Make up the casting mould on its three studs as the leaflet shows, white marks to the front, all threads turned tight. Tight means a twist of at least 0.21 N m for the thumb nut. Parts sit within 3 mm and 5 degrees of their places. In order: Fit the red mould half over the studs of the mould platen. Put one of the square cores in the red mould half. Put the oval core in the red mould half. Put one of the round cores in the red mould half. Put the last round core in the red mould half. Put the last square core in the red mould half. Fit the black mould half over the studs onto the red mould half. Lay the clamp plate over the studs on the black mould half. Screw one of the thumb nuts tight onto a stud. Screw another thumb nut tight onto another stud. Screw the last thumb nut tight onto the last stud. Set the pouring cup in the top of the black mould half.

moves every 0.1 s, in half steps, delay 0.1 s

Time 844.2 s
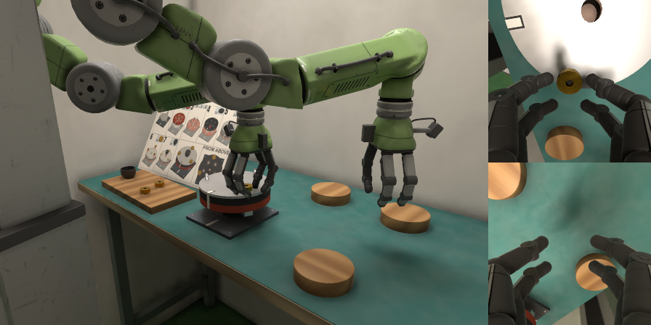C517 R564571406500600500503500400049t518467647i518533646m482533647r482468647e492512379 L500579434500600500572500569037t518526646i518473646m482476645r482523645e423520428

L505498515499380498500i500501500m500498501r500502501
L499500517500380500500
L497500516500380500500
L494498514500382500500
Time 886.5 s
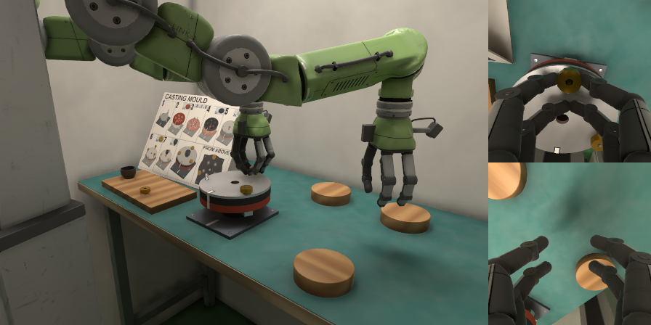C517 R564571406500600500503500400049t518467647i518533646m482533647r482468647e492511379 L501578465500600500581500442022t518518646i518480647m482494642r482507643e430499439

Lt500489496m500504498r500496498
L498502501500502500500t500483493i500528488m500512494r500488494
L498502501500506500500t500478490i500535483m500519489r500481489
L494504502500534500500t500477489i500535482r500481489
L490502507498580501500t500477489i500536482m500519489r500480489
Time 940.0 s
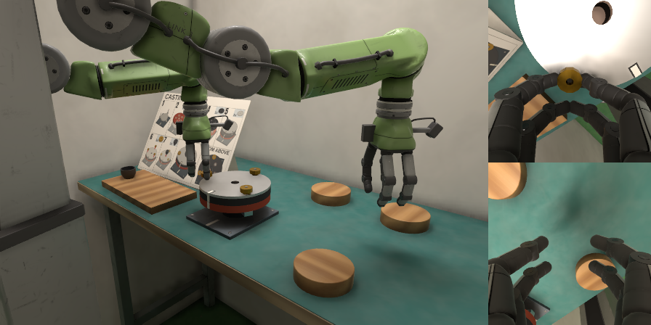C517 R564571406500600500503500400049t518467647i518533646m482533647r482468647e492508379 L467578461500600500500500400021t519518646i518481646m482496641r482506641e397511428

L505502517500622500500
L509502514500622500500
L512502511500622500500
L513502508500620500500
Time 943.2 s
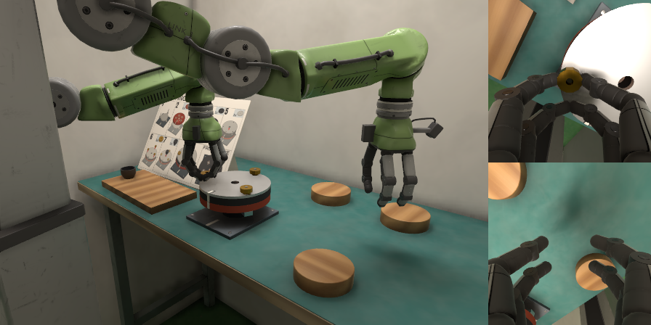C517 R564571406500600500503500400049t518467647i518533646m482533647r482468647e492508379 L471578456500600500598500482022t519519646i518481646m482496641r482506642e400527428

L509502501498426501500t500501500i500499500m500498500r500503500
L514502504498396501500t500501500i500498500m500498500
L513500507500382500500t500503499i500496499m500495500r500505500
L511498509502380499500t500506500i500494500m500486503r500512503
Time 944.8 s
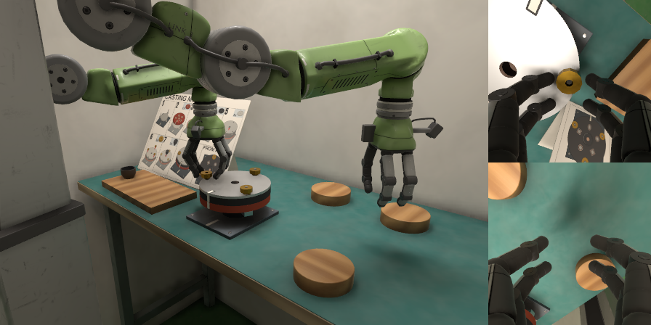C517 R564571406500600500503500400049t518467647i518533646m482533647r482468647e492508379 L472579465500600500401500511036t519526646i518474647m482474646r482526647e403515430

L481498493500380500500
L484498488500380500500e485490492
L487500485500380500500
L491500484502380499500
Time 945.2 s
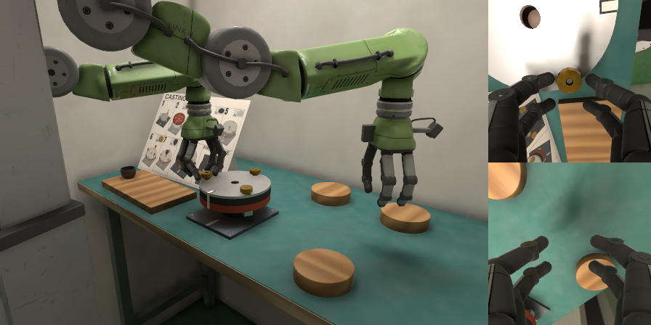C517 R564571406500600500503500400049t518467647i518533646m482533647r482468647e492508379 L468578464500600500429500429036t519526646i518474647m482474646r482526647e400512429

L495498483500380500500
L497498482500380500500
L500500481500382500500
L505500482500380500500
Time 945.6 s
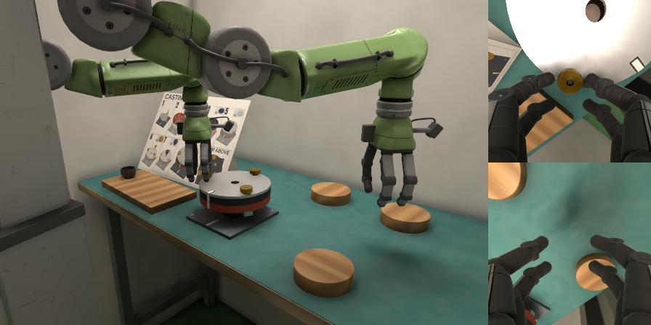C517 R564571406500600500503500400049t518467647i518533646m482533647r482468647e492508379 L467579460500600500511500401036t519526646i518474647m482474646r482526647e398509428

L508498485500380500500
L509498489500388500500
L506498494500430500500
hold
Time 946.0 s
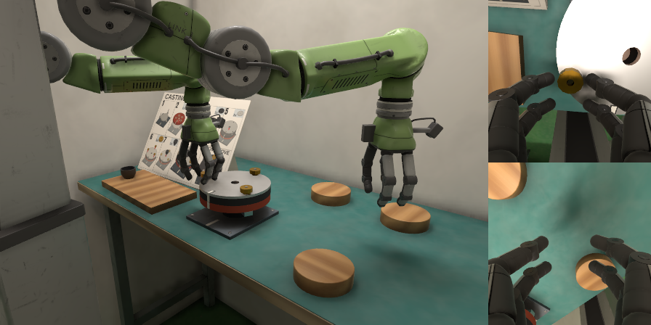C517 R564571406500600500503500400049t518467647i518533646m482533647r482468647e492508379 L469579457500600500578500437036t519526646i518474647m482474646r482526647e399505428

L497500499500496500500
L497500499
hold
Lt500498500i500503500m500502500r500497500
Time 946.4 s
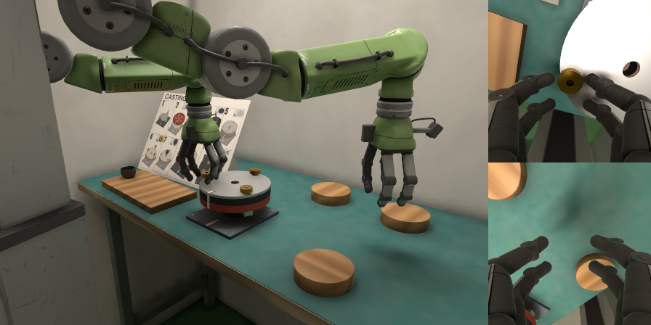C517 R564571406500600500503500400049t518467647i518533646m482533647r482468647e492508379 L470579457500600500589500455036t519526646i518474647m482474646r482526647e399505428

L497500499500504500500t500493500i500508500m500508500r500492500
L496500499500510500500t500497500i500502500m500502500r500498500
L494498502500524500500t500493498i500512497m500511497r500489497
L492498502499544498500t500484494i500525490m500523491r500477490
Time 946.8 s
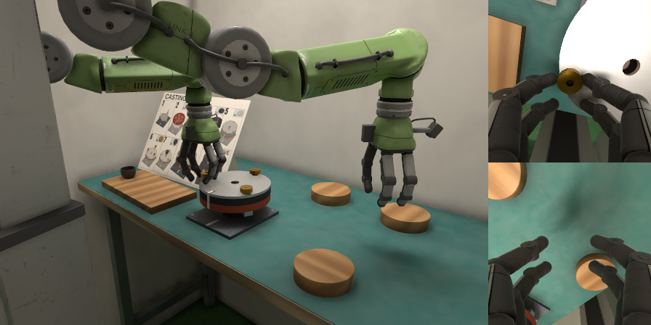C517 R564571406500600500503500400049t518467647i518533646m482533647r482468647e492508379 L469579457499600500586500450028t519522646i518478647m482479646r482521646e399506428

L489498505499576498500t500481492i500528487m500526488r500473488
L488498510502604499500i500526488m500518492r500482492
L489498512502616499500t500480491i500529486m500513493r500487493
L492498515500620500500t499477489i500532483m500516491r500484491
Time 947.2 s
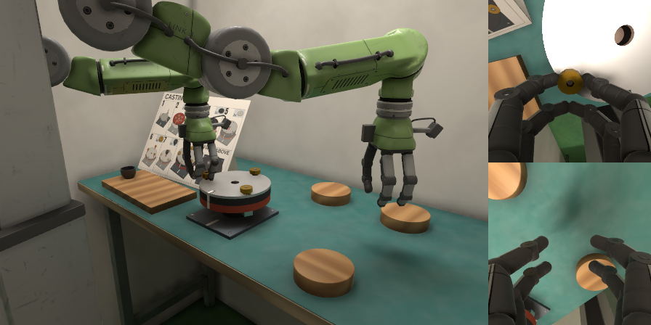C517 R564571406500600500503500400049t518467647i518533646m482533647r482468647e492508379 L468579459500600500541500409023t519520645i518481646m482494641r482505640e398507428

L495498516500620500500t499475488i500535481m500520489r500481489
L499498517500620500500
L503498516500620500500m500519489
L507498515500620500500
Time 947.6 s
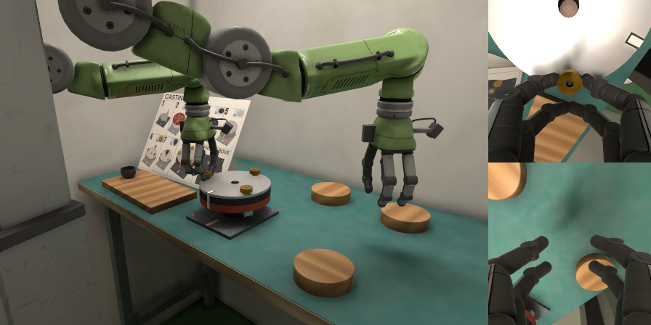C517 R564571406500600500503500400049t518467647i518533646m482533647r482468647e492508379 L468579463500600500455500411023t518519645i518481646m482495641r482505640e398511428

L508498512500620500500
L511498509500620500500
L513496507500620500500
L513496502500620500500
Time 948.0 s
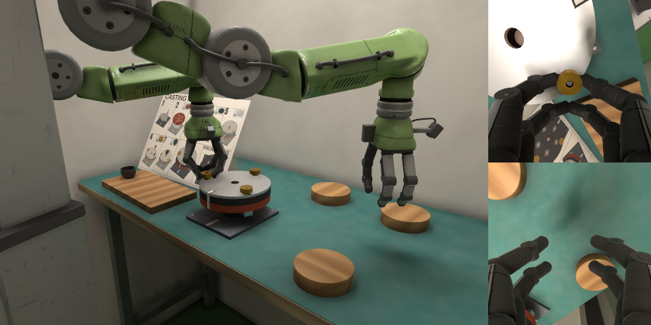C517 R564571406500600500503500400049t518467647i518533646m482533647r482468647e492508379 L471579465500600500402500480022t518519645i518481646m482495641r482505640e401514430

L515496500500620500500
L513496496499622498500
L512496492499622498500
L511496488500620500500
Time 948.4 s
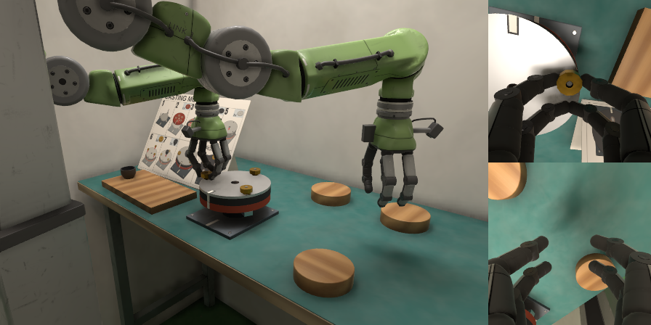C517 R564571406500600500503500400049t518467647i518533646m482533647r482468647e492508379 L474579464500600500423500564022t518518645i518481646m482495641r482505640e404517431

L508496487500620500500
L505496484500620500500
L501496483499620498500
L498496482499620498500
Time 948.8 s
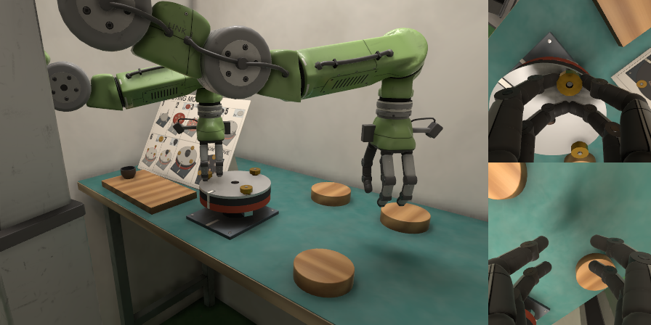C517 R564571406500600500503500400049t518467647i518533646m482533647r482468647e492508379 L475579461499600500502500600022t518518645i518481646m482495641r482505640e405520431

L495496483500620500500
L491496484500620500500
L487496485499620498500
L486496488499620498500
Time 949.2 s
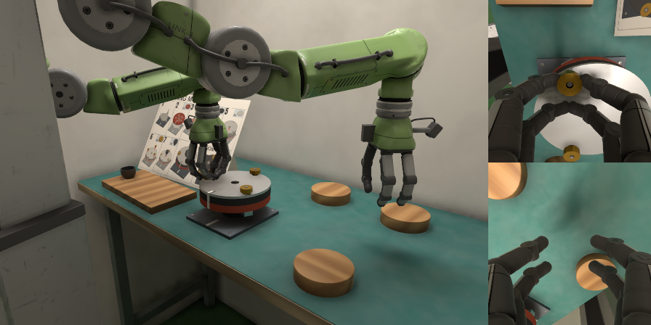C517 R564571406500600500503500400049t518467647i518533646m482533647r482468647e492508379 L474579458500600500579500561021t518519645i518481646m482495641r482505640e403523429

L482496491500622500500
L481496493500614500500
L488496495500570500500
L494496495500526500500
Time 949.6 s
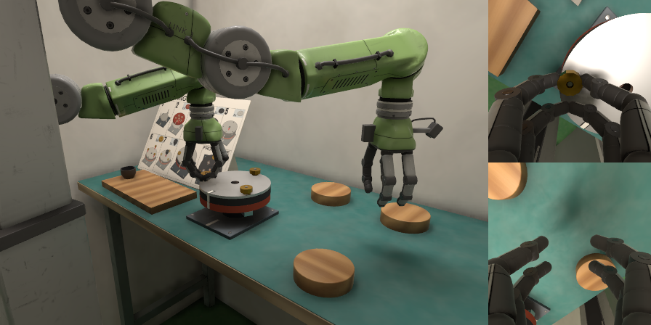C517 R564571406500600500503500400049t518467647i518533646m482533647r482468647e492508379 L471579457500600500598500482021t518519645i518481646m482495641r482505640e400526428

L496496495
hold
L497498499500500500500
hold
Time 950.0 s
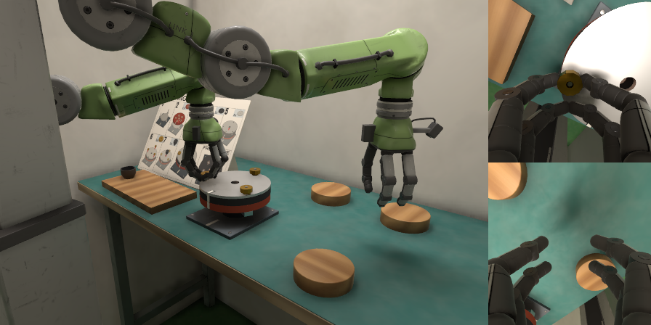C517 R564571406500600500503500400049t518467647i518533646m482533647r482468647e492508379 L471579457500600500597500477021t518519645i518481646m482495641r482505640e400526428

L497498497
hold
Lt500480491i500531484m500516491r500484491
L496496495500494500500t500491497i500514495m500507497r500493497
L498496494502488499500t500501500i500500501m500499500r500501500
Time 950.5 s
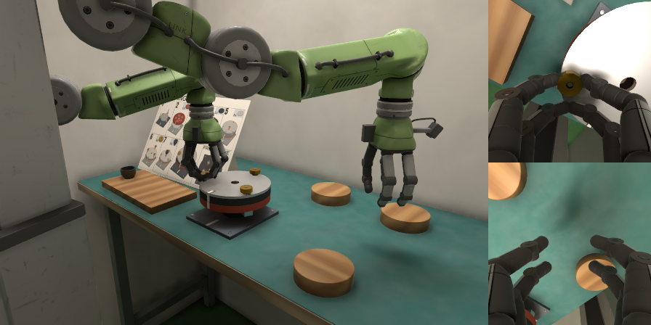C517 R564571406500600500503500400049t518467647i518533646m482533647r482468647e492508379 L471579457500600500597500476021t518519645i518481646m482495641r482505640e400526428

L500496494502474499500i500499500m500498500r500502500
L503498495500456500500t500501500i500499500m500498500r500502500
L508500498500426500500t500501500i500499499m500498500r500502500
L513500502500398500500t500503499i500497499m500495500r500505500
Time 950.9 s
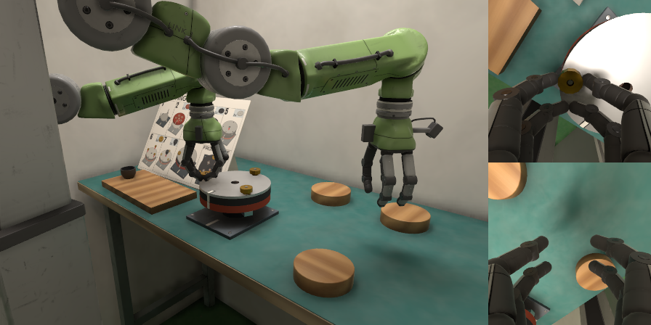C517 R564571406500600500503500400049t518467647i518533646m482533647r482468647e492508379 L471579457500600500600500495027t518522646i518479647m482492641r482507641e400525428

L514498506499384498500t500505500i500496500m500488503r500513503
L514498510499380498500m500487504r500514504
L508500512500380500500t500502501m500489504r500512504
L504498513500380500500t500500501m500493503r500507503
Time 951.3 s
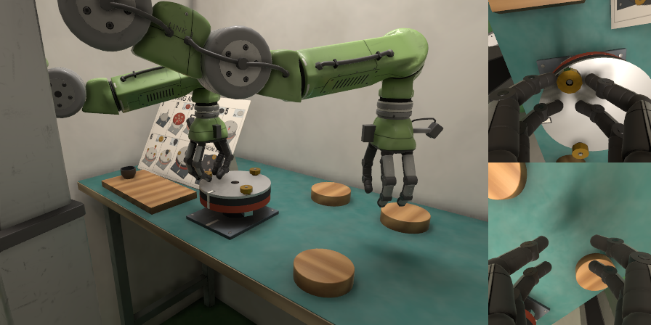C517 R564571406500600500503500400049t518467647i518533646m482533647r482468647e492508379 L475579458500600500572500570035t518526646i518476646m482482644r482518643e403522429

L503498516502380499500m500496502r500504502
L499498517502380499500i500499500m500497501
L495498516500380500500
L492498515500380500500r500501500
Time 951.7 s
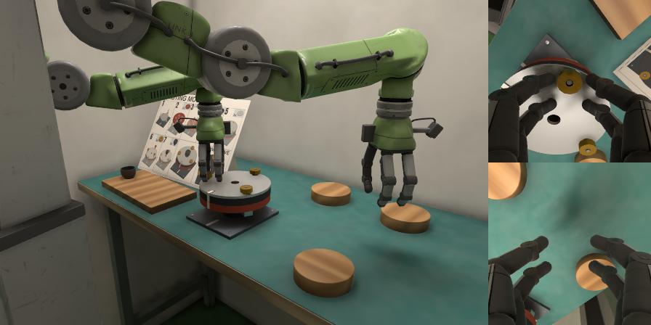C517 R564571406500600500503500400049t518467647i518533646m482533647r482468647e492508379 L476579461500600500490500600035t518526646i518475646m482475647r482525646e405518431

L487500512500382500500
L485500511500382500500
L482498508500380500500
L482498503500380500500
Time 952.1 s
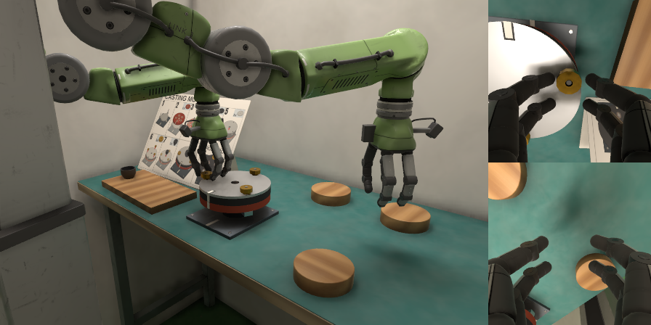C517 R564571406500600500503500400049t518467647i518533646m482533647r482468647e492508379 L474579464500600500416500554036t518526647i518474646m482474647r482526646e404515431

L481500500500380500500e486492494
L480500496500380500500
L481500493500380500500
L484498490500382500500
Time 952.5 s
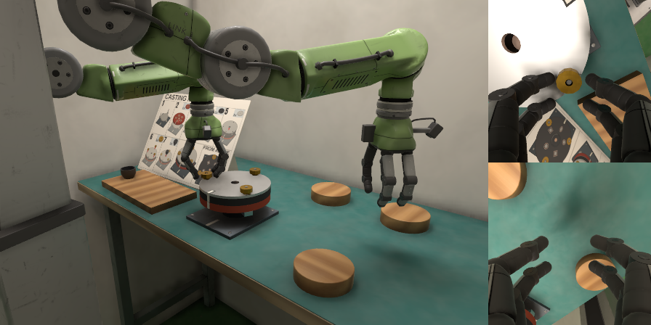C517 R564571406500600500503500400049t518467647i518533646m482533647r482468647e492508379 L470579465500600500405500468036t518526647i518474646m482474647r482526646e401512430

L487498485500380500500
L491498484500380500500
L493500483500380500500
L496500480500380500500
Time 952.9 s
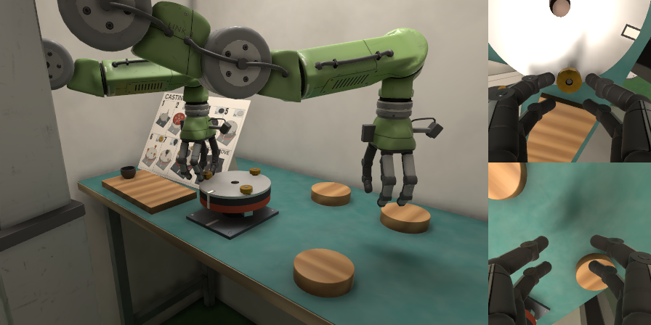C517 R564571406500600500503500400049t518467647i518533646m482533647r482468647e492508379 L467579462500600500466500406036t518526647i518474646m482474647r482526646e399508428

L500498481500380500500
L505498484500380500500
L508500485500380500500
L511500488500384500500
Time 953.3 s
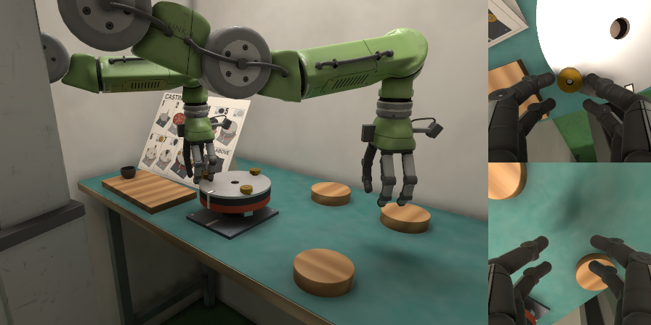C517 R564571406500600500503500400049t518467647i518533646m482533647r482468647e492508379 L468578458500600500552500415036t518526647i518474646m482474647r482526646e398506428

L508498491500422500500
L503498497500468500500
hold
hold
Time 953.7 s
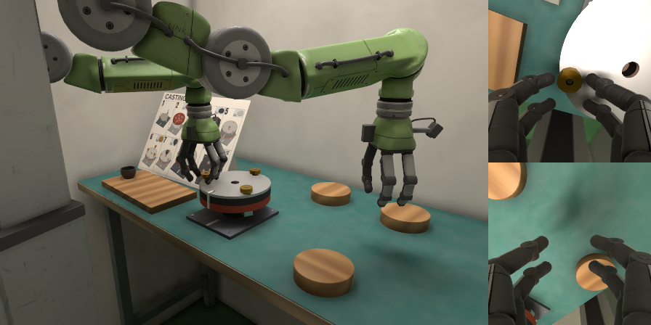C517 R564571406500600500503500400049t518467647i518533646m482533647r482468647e492508379 L470579457500600500590500457036t518526647i518474646m482474647r482526646e399506428

L496498499500504500500t500499500i500501500m500502500r500499500
L496498499500510500500t500493500i500507500m500507500r500493500
L494500500500526500500t500494500i500505500m500505500r500495500
L492500502500548500500t500492498i500511497m500511497r500489497
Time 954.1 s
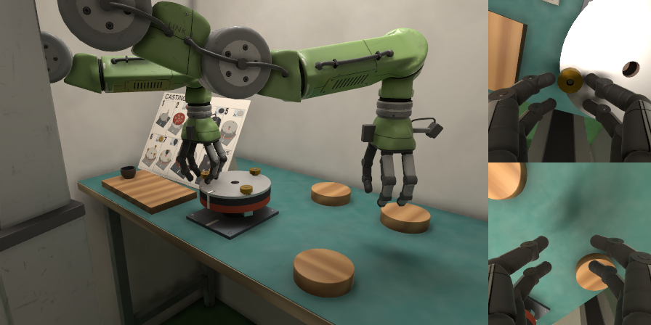C517 R564571406500600500503500400049t518467647i518533646m482533647r482468647e492508379 L470578457500600500589500455035t518525646i518475646m482475647r482525646e399506428

L490498507500580500500t500484493i500524490m500524489r500476490
L487498512500606500500t500475488i500536481m500535481r500465482
L490498514499618498500t500474487i500537480m500529483r500471483
L492498515499620498500t500473487i500537480m500522488r500478487
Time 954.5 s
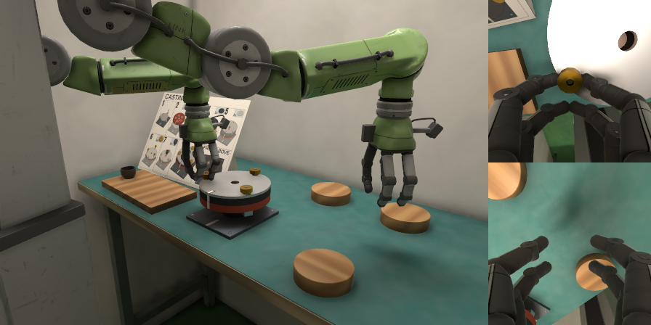C517 R564571406500600500503500400049t518467647i518533646m482533647r482468647e492508379 L468579459499600500551500414022t519519646i518481645m482495640r482506640e398507428

L497498516500620500500
L501498516502620499500
L505498515502620499500m500522487
L508496512500620500500
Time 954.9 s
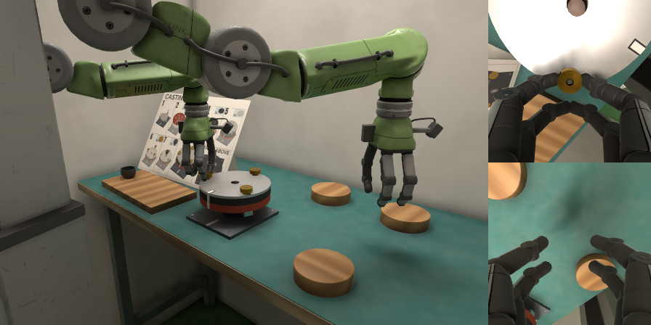C517 R564571406500600500503500400049t518467647i518533646m482533647r482468647e492508379 L467579462500600500465500406021t519518645i518481645m482496641r482506641e398511428

L509498510500620500500
L513498507500620500500
L514496504500620500500
L515498500500620500500i500538479r500477487
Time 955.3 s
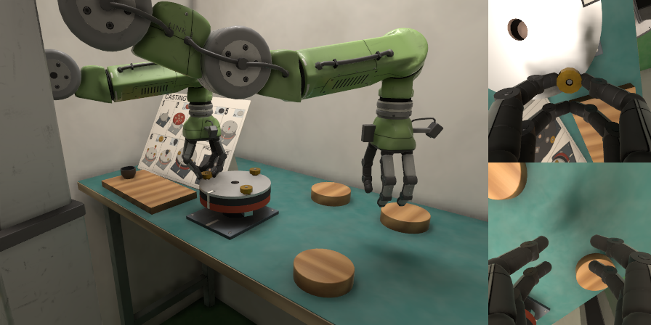C517 R564571406500600500503500400049t518467647i518533646m482533647r482468647e492508379 L470579465500600500405500469021t519518645i518481646m482496641r482506641e401514430

L515498495500620500500
L514496491498620501500
L511496488498620501500
L508498485500622500500
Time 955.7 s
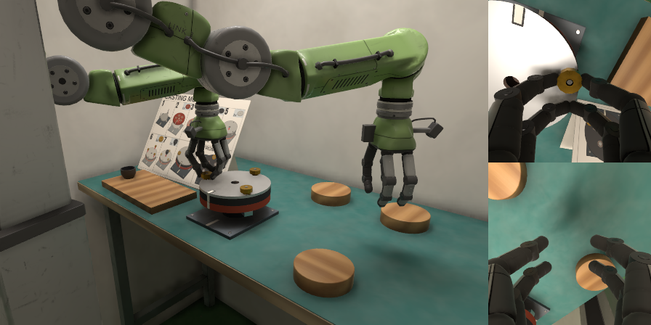C517 R564571406500600500503500400049t518467647i518533646m482533647r482468647e492508379 L474579464500600500416500555021t519518645i518481646m482496641r482506641e404517431

L505496484500620500500
L501496483500620500500
L498496482500620500500
L494496481500620500500
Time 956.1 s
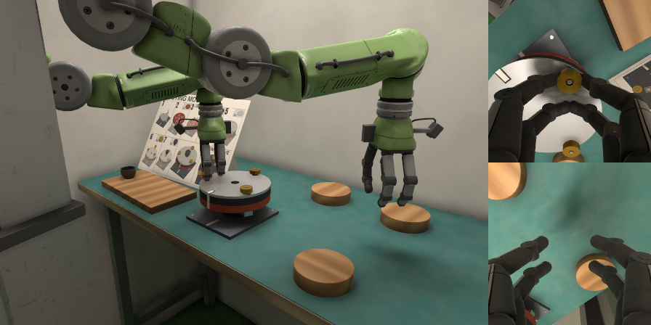C517 R564571406500600500503500400049t518467647i518533646m482533647r482468647e492508379 L476579461500600500491500600021t519518645i518481646m482496641r482506641e405520431

L490496482498620501500
L485496486500620500500
L484496488500618500500
L482496491500618500500
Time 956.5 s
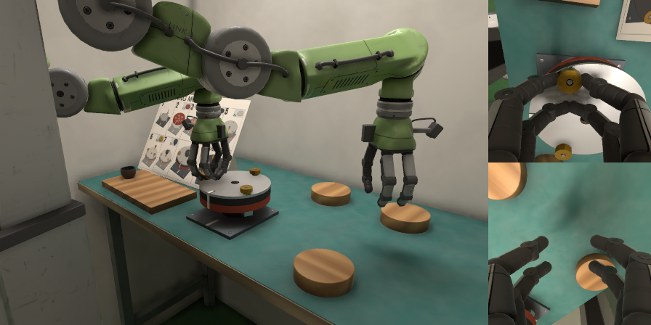C517 R564571406500600500503500400049t518467647i518533646m482533647r482468647e492508379 L475579458500600500572500569021t519518646i518481646m482496641r482506641e403523429

L480496496500620500500
L480496498500612500500
L487496500500570500500
hold
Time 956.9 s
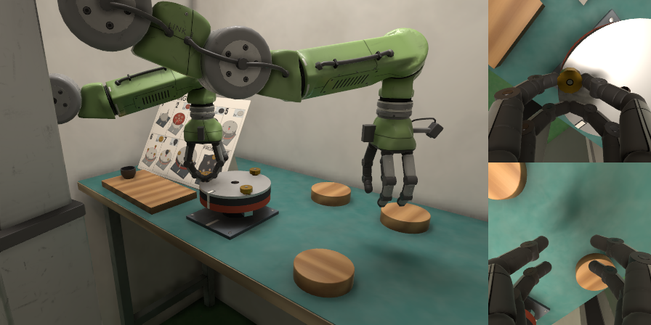C517 R564571406500600500503500400049t518467647i518533646m482533647r482468647e492508379 L471579456500600500599500489021t519518646i518481646m482496641r482506641e400526428

L496496499502504499500
Le509544501
hold
Lt500480491i500530486m500517490r500482490
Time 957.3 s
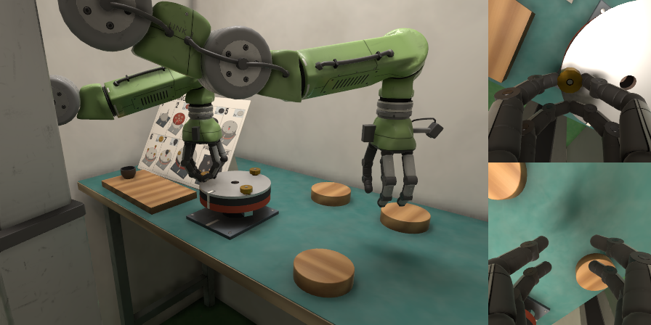C517 R564571406500600500503500400049t518467647i518533646m482533647r482468647e492508379 L471579456500600500597500478021t519518646i518481646m482496641r482506641e399526428

L498496501500496500500t500493497i500511496m500506497r500494497
L500496500500490500500t500501500i500499500m500499500r500501500
L502496499500472500500t500501500i500499500
L504498499502452499500t500501500i500499500m500499500r500501500
L508500500500422500500t500502500i500499500m500498500r500502500
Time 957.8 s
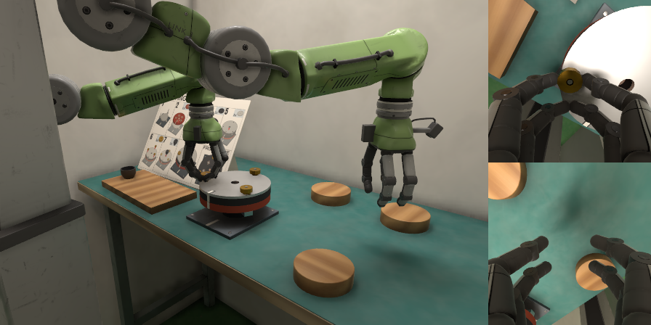C517 R564571406500600500503500400049t518467647i518533646m482533647r482468647e492508379 L471578457500600500599500488026t519521646i518479646m482494641r482508642e400526428

L513500502500396500500t500505500i500495500m500492501r500508501
L513500507500382500500t500506500i500493500m500486503r500513503
L511498509500380500500t500504500i500494500m500486504r500513503
L508498512500380500500t500500501i500499500m500489503r500510503
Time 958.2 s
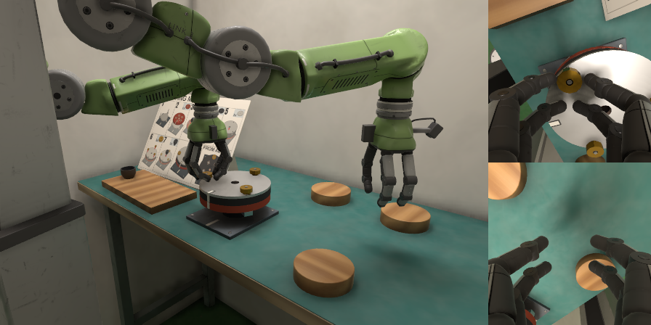C517 R564571406500600500503500400049t518467647i518533646m482533647r482468647e492508379 L474579457500600500583500555035t519526646i518475646m482487643r482514643e403523429

L504498513502382499500m500493502r500506502
L501500516502380499500t500499500r500504501
L499500517500380500500
L495498516500380500500
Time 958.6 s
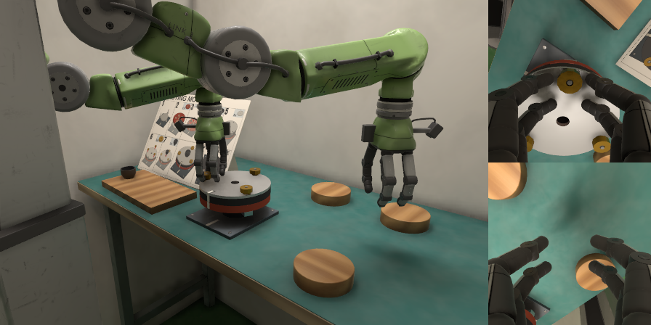C517 R564571406500600500503500400049t518467647i518533646m482533647r482468647e492508379 L476579460500600500509500600037t519526647i518473646m482475646r482524646e405519430

L492498515500380500500
L487498512500382500500
L484498509502382499500
L482498508502380499500
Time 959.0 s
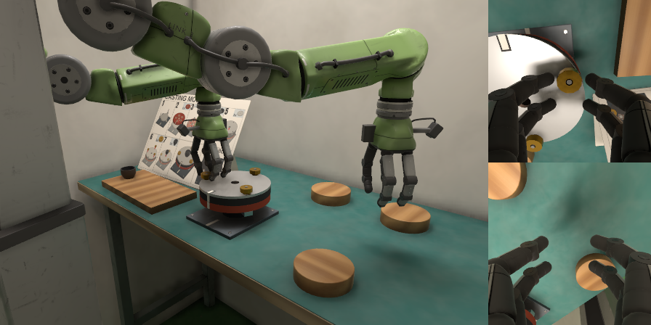C517 R564571406500600500503500400049t518467647i518533646m482533647r482468647e492508379 L474579464500600499428500569036t519526646i518474646m482475646r482526646e405516431

L480500504500380500500e488492495
L481500500500380500500
L482500495500380500500
L483498493500382500500
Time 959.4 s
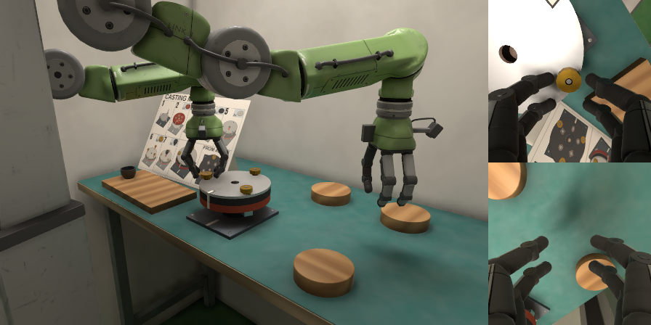C517 R564571406500600500503500400049t518467647i518533646m482533647r482468647e492508379 L471579465500600500401500486036t519526646i518474646m482475646r482526646e402513430

L484498488500382500500
L487500485500380500500
L490500482502380499500
L492498482502380499500
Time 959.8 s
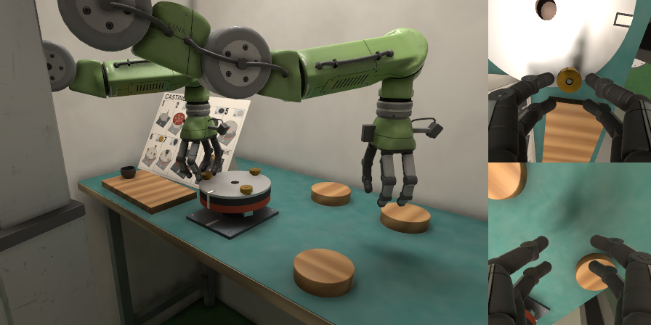C517 R564571406500600500503500400049t518467647i518533646m482533647r482468647e492508379 L468579463500600500449500414036t519526646i518474646m482475646r482526646e399509429

L497498482500380500500
L503500482500380500500
L505500484500380500500
L508498485499380498500
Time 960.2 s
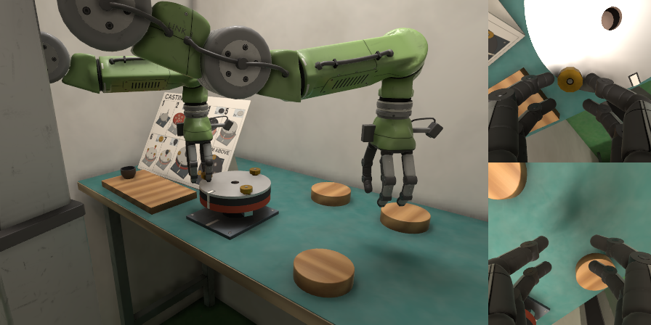C517 R564571406500600500503500400049t518467647i518533646m482533647r482468647e492508379 L467579459500600500535500406036t519526646i518474646m482475646r482526646e398506428

L511498488499388498500
L506500494500430500500
L501500497500476500500
L497498499500496500500
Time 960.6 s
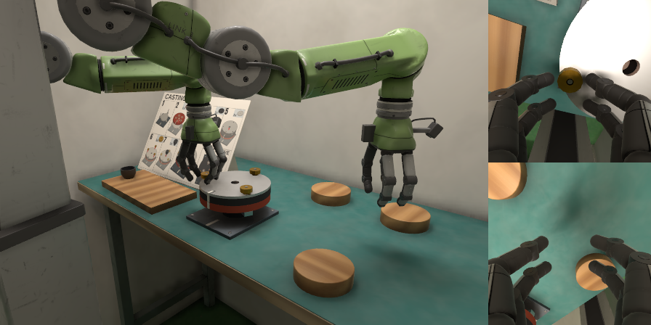C517 R564571406500600500503500400049t518467647i518533646m482533647r482468647e492508379 L470579457500600500589500455036t519526646i518474646m482475646r482526646e399506428

L497498499
hold
Lt500498500i500502500m500502500r500498500
L497498499500504500500t500492500i500508500m500507500r500492500
L496498499500512500500t500494500i500505500m500504500r500495500
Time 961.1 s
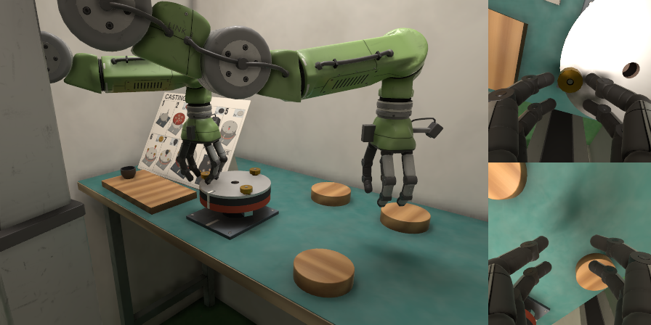C517 R564571406500600500503500400049t518467647i518533646m482533647r482468647e492508379 L470579457500600500590500457036t519526646i518474646m482475646r482525646e399506428

L494500502500528500500t500493498i500511497m500511497r500489497
L492500502500546500500t500484494i500523491m500523491r500478491
L487500506500578500500t500475488i500536482m500534482r500467482
L487500510500606500500t499474487i500536480r500473484
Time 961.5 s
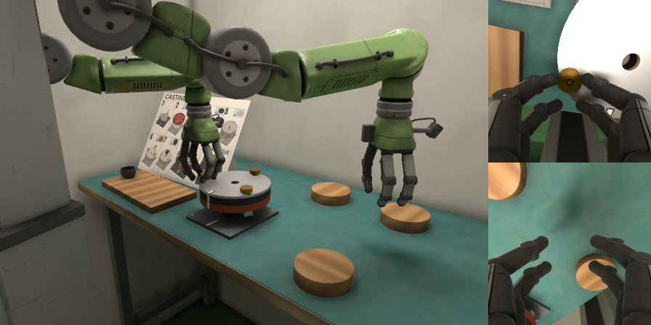C517 R564571406500600500503500400049t518467647i518533646m482533647r482468647e492508379 L469579457500600500580500439024t519520646i518480646m482488643r482512643e399506428

L487498512500618500500t499472486i500538479m500522487r500477487
L490498514500620500500i500538480m500522488
L493498517500620500500r500478488
L497498516500620500500t500473487
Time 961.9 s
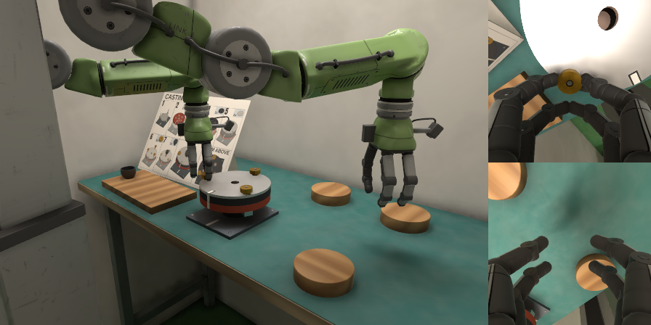C517 R564571406500600500503500400049t518467647i518533646m482533647r482468647e492508379 L468579460500600500520500402022t519519646i518481645m482495640r482505640e398509428

L501498516500620500500
L505498515500620500500
L508498512500620500500
L509498510500620500500
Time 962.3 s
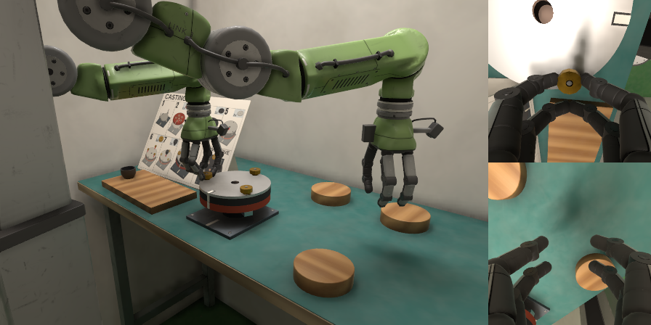C517 R564571406500600500503500400049t518467647i518533646m482533647r482468647e492508379 L469579463500600500428500431022t519518645i518481646m482495641r482505641e400512429

L513498508500622500500
L514498504500620500500
L515498500500620500500
L513498496500620500500
